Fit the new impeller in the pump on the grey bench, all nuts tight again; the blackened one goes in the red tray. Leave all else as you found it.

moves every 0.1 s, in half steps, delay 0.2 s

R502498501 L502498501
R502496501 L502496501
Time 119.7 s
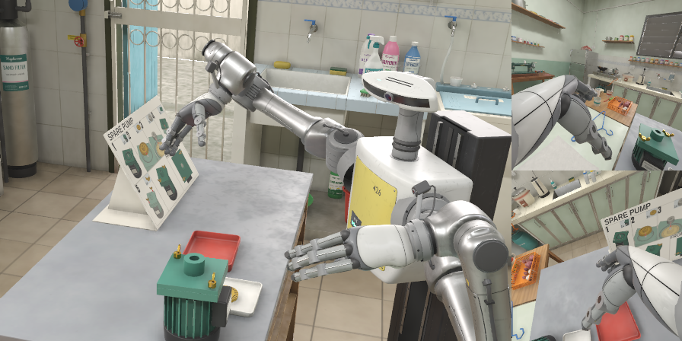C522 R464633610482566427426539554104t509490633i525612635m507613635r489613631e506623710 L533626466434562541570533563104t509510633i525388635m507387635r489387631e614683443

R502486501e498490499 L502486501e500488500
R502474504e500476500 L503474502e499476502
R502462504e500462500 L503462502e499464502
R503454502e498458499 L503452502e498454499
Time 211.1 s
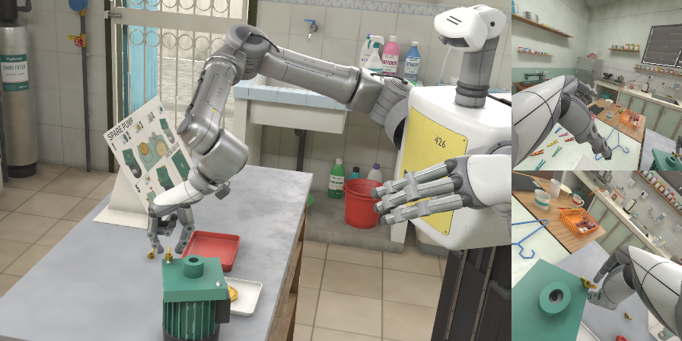C522 R466660528500600500400500496009t516532634i516568635m507547580r489543571e499573609 L555583431433562541569532564104t509510633i525388635m507387635r489387631e636639409

Rt500503500i500496500
Ri500496500
Rt500503500i500495500
Rt500503500i500495500
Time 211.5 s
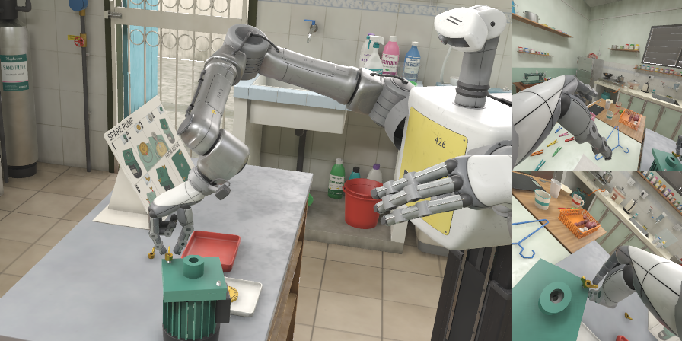C522 R466660528500600500400500496003t516536634i517563635m507547580r489543571e499573609 L555583431433562541569532564104t509510633i525388635m507387635r489387631e636639409

Ri501495500
Rt501503501i501495500
Rt500503501
Rt500502500i500499499
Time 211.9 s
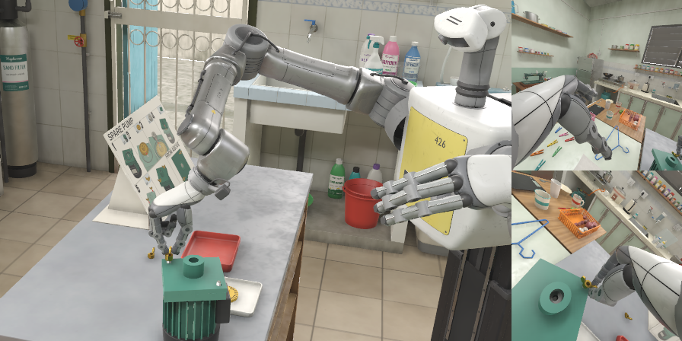C522 R466660528500600500400500496000t517539634i518558636m507547580r489543571e499573609 L555583431433562541569532564104t509510633i525388635m507387635r489387631e636639409

Rt501505498i501493498
Rt501510496i502488496m500500497r500500497
R502498502500498500500t501515494i502485494
R500498502500484500500t501514495i502486494m500500496r500500497
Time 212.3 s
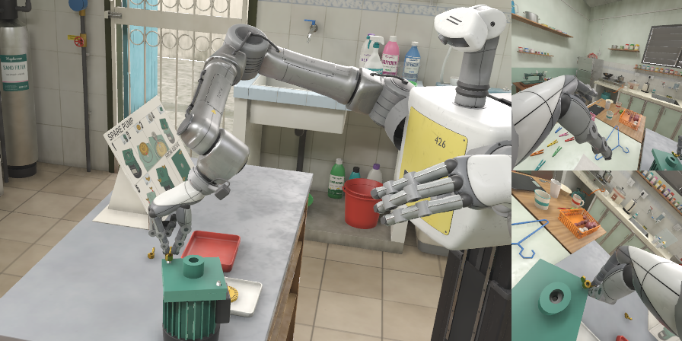C522 R466660528500600500400500496000t517539635i518556636m507547580r489543571e499573609 L555583431433562541569532564104t509510633i525388635m507387635r489387631e636639409

R498498502500468500500t501514495m500500497r500500497
R498498504500460500500t501513495m500500497r500500497
R498498504498460500500t501513495m500500497r500501497
R498496502498460500500t501512496m500500497r500501497
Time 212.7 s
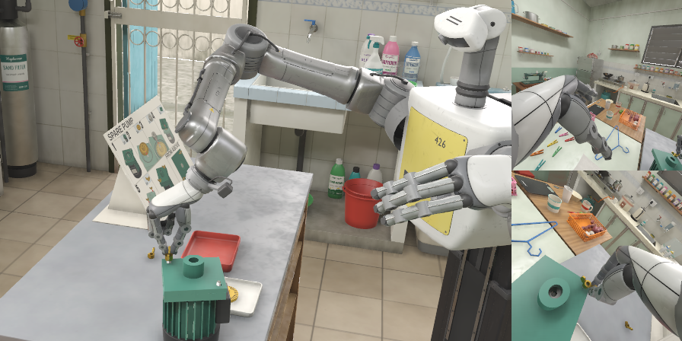C522 R465660528500600501403500477000t517541634i518556636m507547575r489543566e499573614 L555583431433562541569532564104t509510633i525388635m507387635r489387631e636639409

R498496500498462500500t501512496m500500497r500501497
R498492500498466500500t501512496m500500497r500501497
R498490502498472500500t501512496m500500497
R500492502498482500500t501513496m500501498r500501498
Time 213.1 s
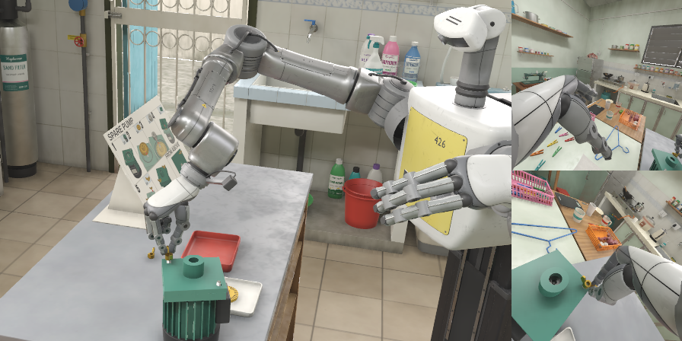C522 R464660528500600500412500452000t517541634i518556635m507547571r489545562e499575620 L555583431433562541569532564104t509510633i525388635m507387635r489387631e636640409

Rt501513496m500501498r500501499
Rt501513496m500502499r500501499
Rt501513496m500501499
R502494504t501513496
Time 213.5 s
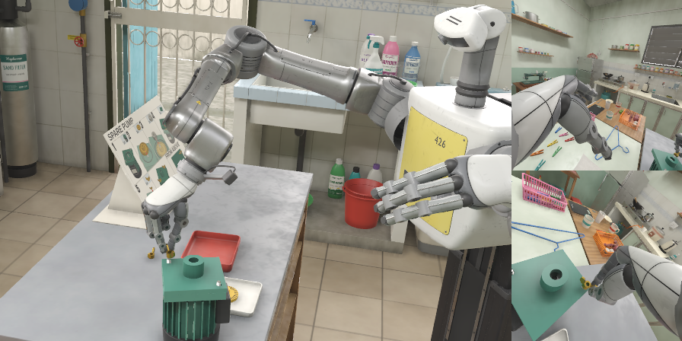C522 R464659528500600500417500445000t517541634i518556635m507549568r489546560e499576622 L555583431433562541569532564104t509510633i525388635m507387635r489387631e636640409

R500472510500502502500t501513495
R494450520500504504500t501513495
R484446546496510514500t501513495
R472460574492518524500t501513496
R466490590488524530500t501513496
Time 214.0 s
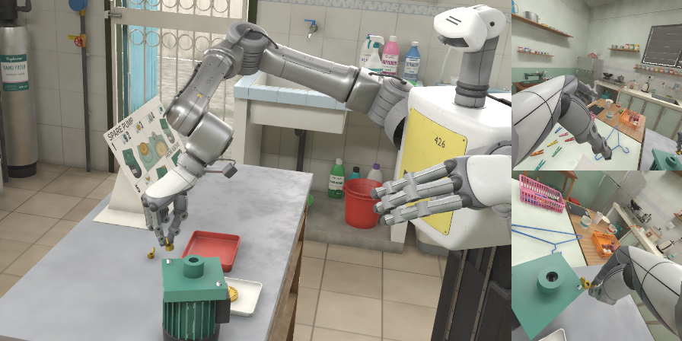C522 R463653530497600500415498447000t517541634i518556635m507549568r489546560e502571627 L555583431433562541569532564104t509510633i525388635m507387635r489387631e636640409

R464522594486526532500t501513496
R466546588484528530500t501513496
R466556582484530526500t501513495
R466560580486532514500t501513495
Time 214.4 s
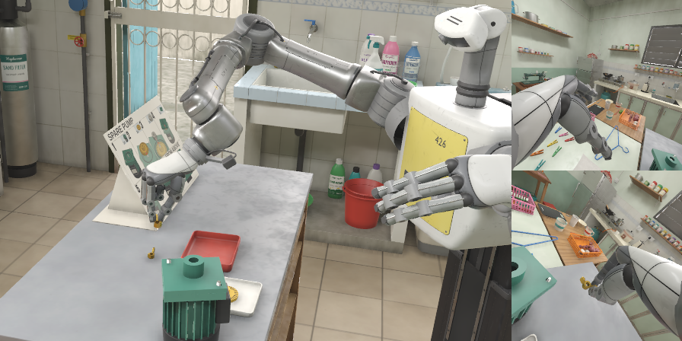C522 R455652548476597492411474463000t517541634i518556635m507549568r489546560e504574641 L555583432433562541569533564104t509510633i525388635m507387635r489387631e636640409

R464562582488532504500t501513495
R464562582488532498500t500513496
R464560582490532498500t500513496e502540520
R464560582492532494500t500513496
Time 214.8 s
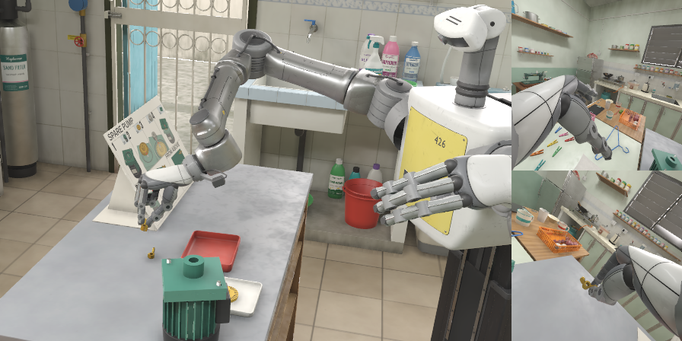C522 R446665565466593489407465487000t517541634i518556635m507549568r489546560e505585649 L555583431433562541569532564104t509510633i525388635m507387635r489387631e636640409

R462558580494532488500t500513496
R460558580496530478500t500513495
R458556578500528470500t500513495
R458556578504528466500t500513495
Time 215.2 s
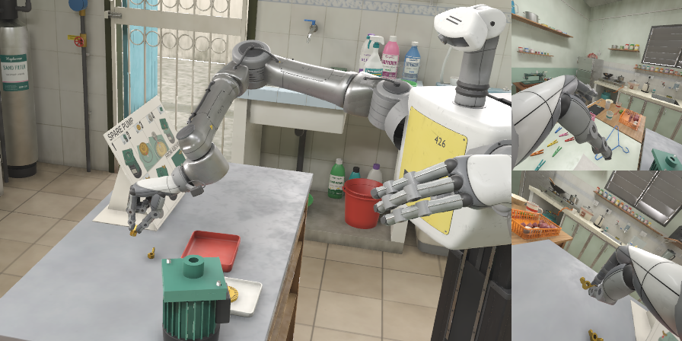C522 R439676579469595491405470508000t517541634i518556635m507549568r489546560e506590652 L555583431433562541569532564104t509510633i525388635m507387635r489387631e636640409

R460556574506526466500t500513496
R466554566506520472500t500513496
R474548552506514480500t500513496
R486540532504508490500t500513496
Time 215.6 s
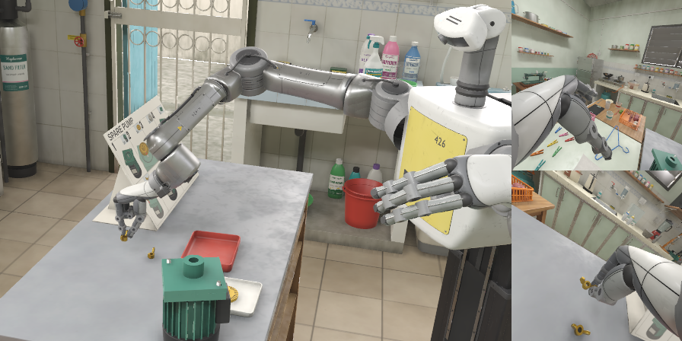C522 R430691597494600498404494529000t517541634i518556635m507549568r489546560e504597650 L555583431433562540569532564104t509510633i525388635m507387635r489387631e636640409

R494534518t500513495
R498526508t500513495
R502520504t500513495
R502510502t500513496
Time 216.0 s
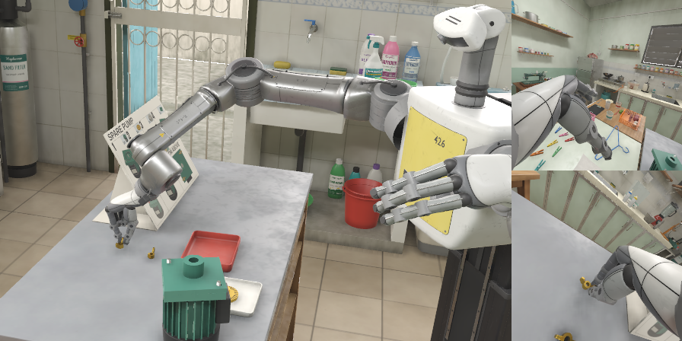C522 R427699604501600500406500534000t517541634i518556635m507549568r489546560e503602648 L555583432433562540569532564104t509510633i525388635m507387635r489387631e636640409

Rt500513496
Rt500513496
R502500500t500513495
Rt500513495
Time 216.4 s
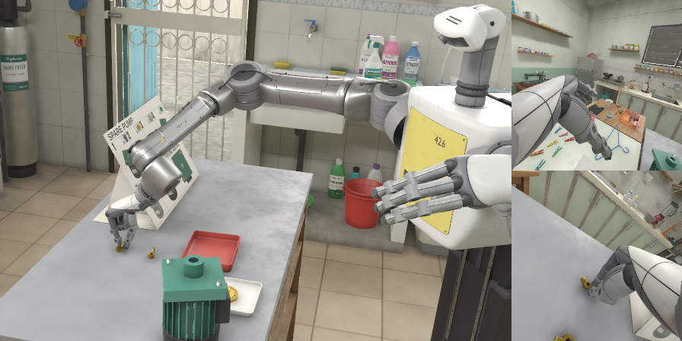C522 R427701604500600500406500534000t517541634i518555635m507549568r489546560e503603647 L555583432433562541569533564104t509510633i525388635m507387635r489387631e636640409

Rt500513495
Rt500507498i501493498
R502500500500496500500t500500501i500499500
Rt500499500i500501500
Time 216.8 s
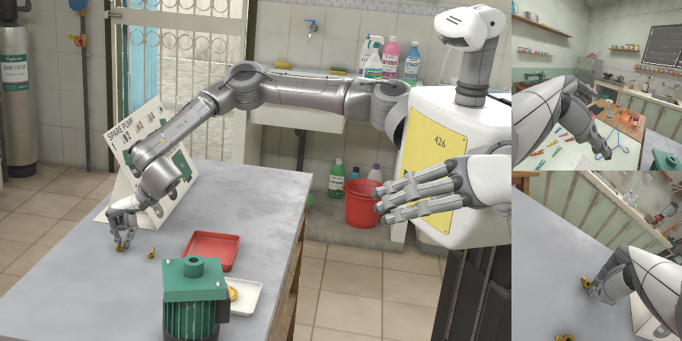C522 R427701604500600500406500534000t517541634i518556635m507549568r489546560e503603647 L555583432433562541569532564104t509510633i525388635m507387635r489387631e636640409

R500500502
R500498502t500500499i500501499
R502496502t500499500
R502490502t499495500i499506500m500500501r500500501
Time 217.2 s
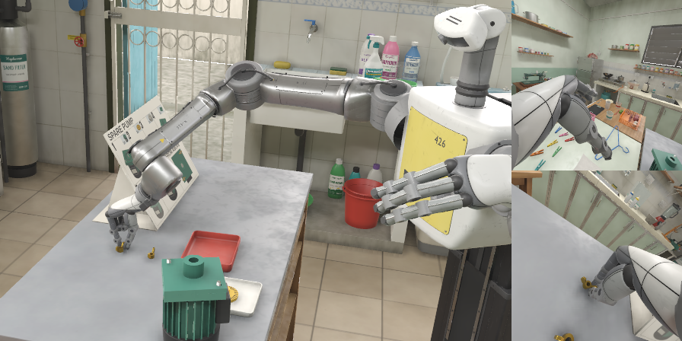C522 R427701604500600500405500532000t517539634i518557636m507549568r489546560e503603647 L555583432433562541569532564104t509510633i525388635m507387635r489387631e636640409

R502480502t498491500i498513500m500500502r500498505
R502468502t499491500i499513500m500498507r500497507
R502458502t499495500i499508500m500499505r500498507
R502454502t500499500m500499507r500499506
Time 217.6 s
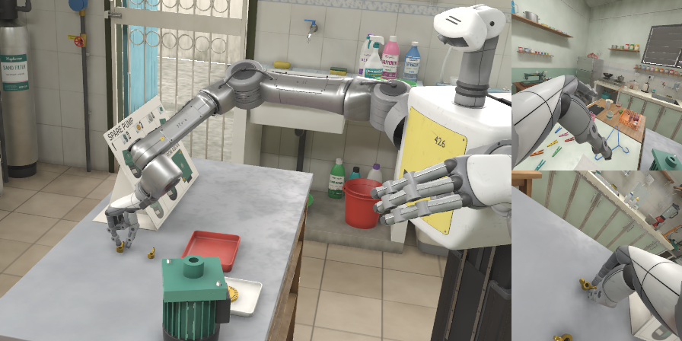C522 R427699604500600500405500532009t515532634i517566635m507549569r489545563e503600649 L555583432433562541569532564104t509510633i525388635m507387635r489387631e636640409

R502454502t500501500m499500506
R502462502m499500505
Rr500500501
hold
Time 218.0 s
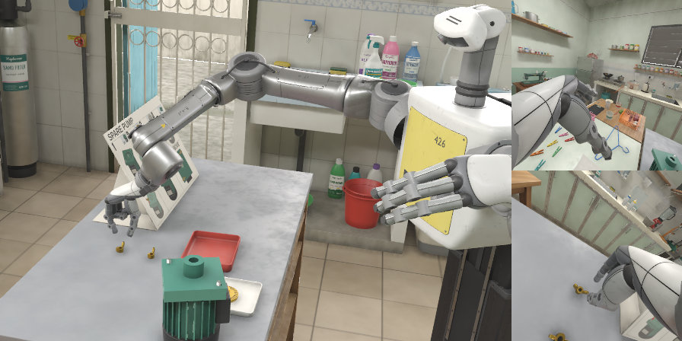C522 R427690604500600500405500532014t515530634i516571635m507547578r489543571e505595651 L555583432433562541569532564104t509510633i525388635m507387635r489387631e636640409

Rm500500501
hold
R502498500
hold
R502496498
hold
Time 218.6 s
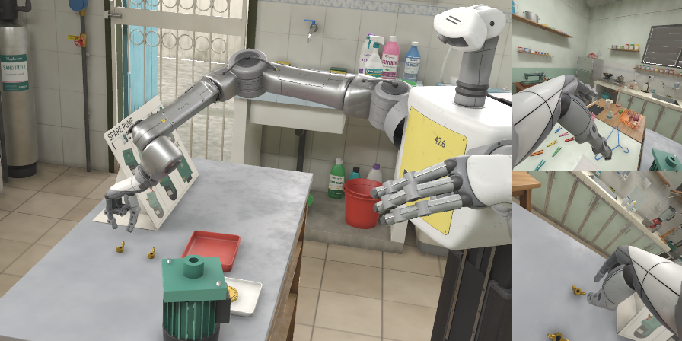C522 R427689603500600500405500532013t515530634i516572635m507547580r489543571e504595651 L555583432433562541569532564104t509510633i525388635m507387635r489387631e636640409

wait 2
Rt500499501i500502501m500500501
Rt498491502i500512502m499501512
Rt496477502i503525502m499511534
Rt495467499i506532499m498542549
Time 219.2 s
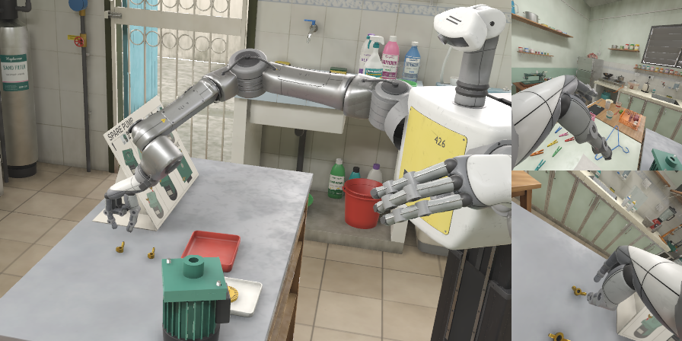C522 R427688603500600500405500532015t515529635i516574636m507546581r489543571e504595651 L555583432433562541569532564104t509510633i525388635m507387635r489387631e636640409

Rt496471497i508526497m501556539
Rm501548518
Rm502528502
Rm501512499
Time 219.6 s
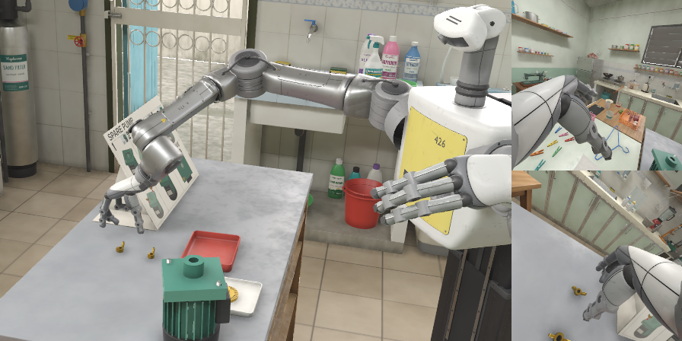C522 R427688603500600500405500532092t509494634i524609635m506595635r489543571e504595651 L555583432433562541569532564104t509510633i525388635m507387635r489387631e636640409

Ri501501500
R506496494498498502500t501505501i501494501m500495500
R516490482498496504500t501508501i500490501m500491500
R528480464496492510500t502510500i500489500m500489500
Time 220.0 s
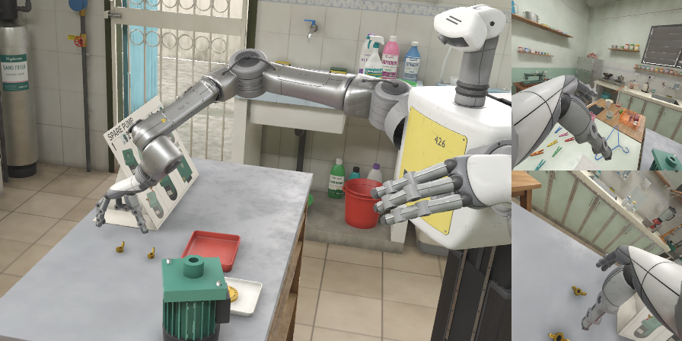C522 R427688603500600500405500532104t509491633i526612635m507612635r489543571e505595651 L555583432433562541569532564104t509510633i525388635m507387635r489387631e636640409

R538472446494490518500t502510499i500490499m500489500e502478500
R548466432494486524500t501509500i500490500m500489500
R554462422492482528500t501509500i500490500m500489500
R558462418492480528500t501506500i500494500m500495500
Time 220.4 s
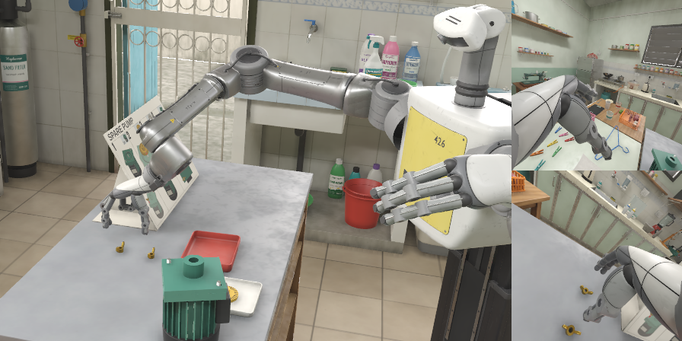C522 R433684594490599497404491526077t511504634i526597635m507598635r489543571e505591652 L555583432433562541569532564104t509510633i525388635m507387635r489387631e636640410

R558462418494478528500i500496500m500495500
R556460416498478524500t501504500
R554460416502478516500t500504500i500497500
R552460414506476508500t500501500i500499500
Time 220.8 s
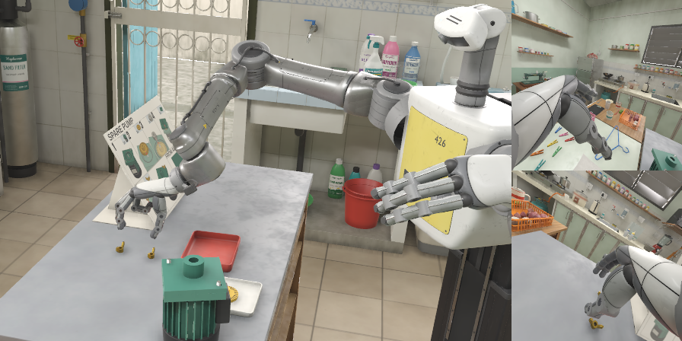C522 R444676576471595489405473512061t512511634i526589635m507589635r489543571e505589650 L555583431433562541569532564104t509510633i525388635m507387635r489387631e636640409

R552462414508476504500t500501500e484476450
R552460416508476504500e486470448
R552458418508476504500
R552458416510476498500
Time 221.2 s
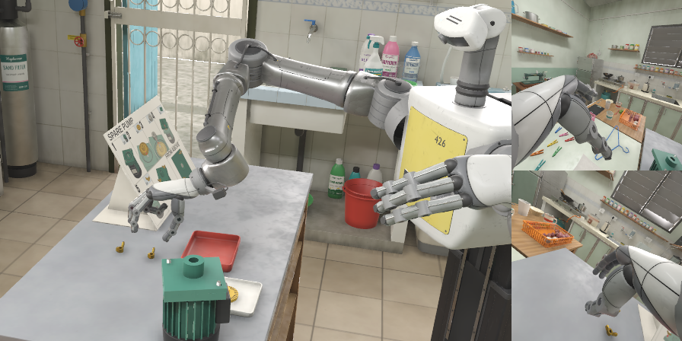C522 R455667558467594488406466495057t513514634i525587635m507588635r489543571e502585640 L555583431433562540569532564104t509510633i525388635m507387635r489387631e636640409

R550458416512476488500
R548458416514478480500
R546456416514478474500
R546458416514480470500
